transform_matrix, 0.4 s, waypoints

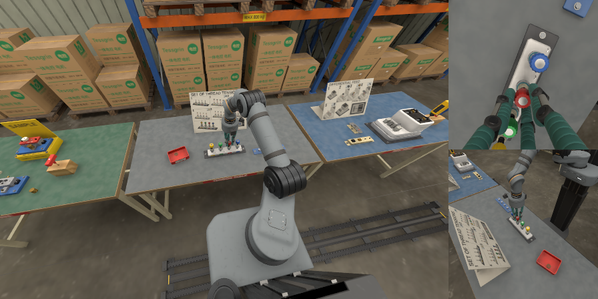R 650 1 99, 0 0 -100, -43 -91 0, 27. Camera 13 155 880, 60 -11 -80, -18 -98 0
matrix: 0.905 -0.425 0.002 0.650 -0.425 -0.905 -0.004 0.001 0.003 0.003 -1.000 0.099; gripper: 0.027

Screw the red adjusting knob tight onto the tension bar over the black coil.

matrix: 0.350 -0.937 -0.004 0.650 -0.937 -0.350 -0.005 0.001 0.003 0.005 -1.000 0.099; gripper: 0.018
